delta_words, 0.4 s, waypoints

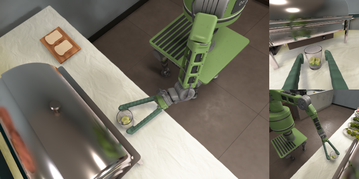R -164 877 274, -91 27 -32, -34 0 94, 106. Camera 927, -12 89 44, 99 14 0

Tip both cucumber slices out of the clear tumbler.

R down 3 away 1
